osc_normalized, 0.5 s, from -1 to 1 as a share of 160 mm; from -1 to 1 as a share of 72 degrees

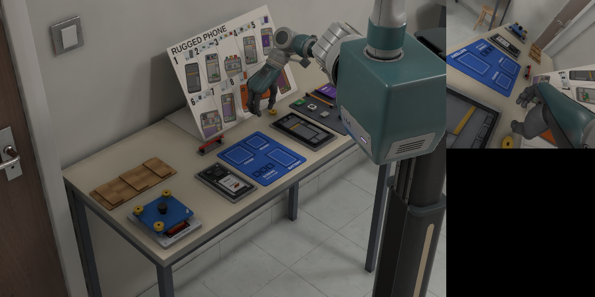R 78 -571 53, -1 0 -100, 95 31 -1, 35, tips 15 22 124, 23 72 125, 6 72 125, -10 41 66, -21 39 59. Base. Camera 743 1048 1205, -25 -76 -60, -94 33 -2

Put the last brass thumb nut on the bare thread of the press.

[-0.262, -0.176, -0.028, 0.002, 0.002, 0.033, 0.28, 0.000, 0.000, 0.000, 0.000, 0.000, 0.000, 0.000, 0.000, 0.000, 0.000, 0.000, 0.000, 0.000, 0.000, 0.000, 0.000, 0.000, 0.000]
